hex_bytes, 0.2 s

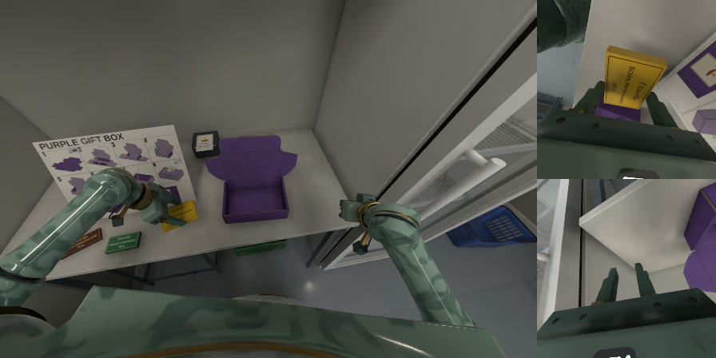R 250 482 282, 5 75 66, -100 -1 9, 30. L -294 530 280, 33 93 17, -45 0 89, 74. Base. Head 5 52. Camera 1492, 0 78 62, 100 0 0

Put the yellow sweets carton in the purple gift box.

800800800800800800B9961B8DE8436E6809537590800800800800800
